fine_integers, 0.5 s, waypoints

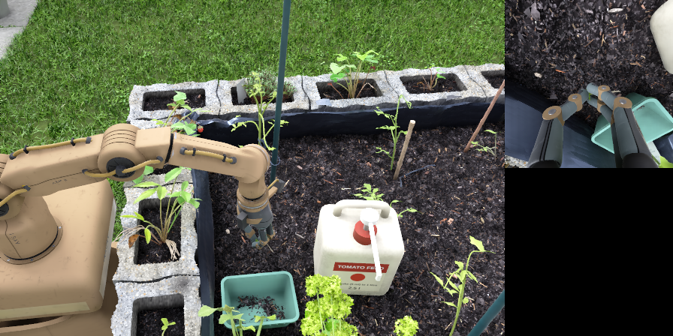R 503 -6 456, 5 -1 -100, 72 -69 4, 0, tips 0 -7 122, 10 4 123, -10 3 123. Camera 439 -550 1225, 7 70 -71, 99 -11 0
50264,-638,45627,28668,12213,690,0,0,-717,12234,967,405,12310,-967,328,12330

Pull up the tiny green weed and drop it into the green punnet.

49955,-2383,47668,28196,13185,785,0,0,-199,11948,967,-45,12115,-967,-142,12137
